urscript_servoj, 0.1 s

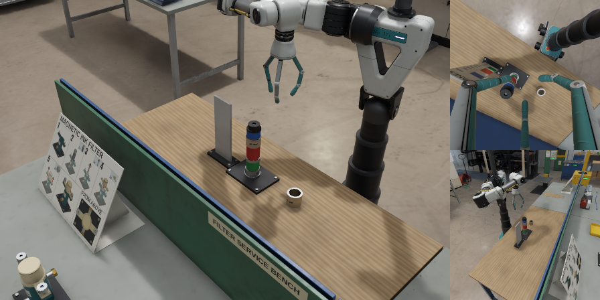R joints 101 73 -83 131 -77 101 160, 311 -248 1152, 0 0 -100, 18 98 0, 70, tips 0 -41 199, 36 21 199, -36 21 199. Torso joints 452. Base. Camera 1525 459 1968, -63 -49 -60, -61 79 -1
servoj([1.7558, 1.2656, -1.4469, 2.2814, -1.3364, 1.7636, 2.7919])
rq_move(153)
set_thumb([0.000, -0.041, 0.199])
set_index([0.036, 0.021, 0.199])
set_middle([-0.036, 0.021, 0.199])
set_torso([0.452])
set_base([0.000, 0.000, 0.0000])

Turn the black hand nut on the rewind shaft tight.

halt
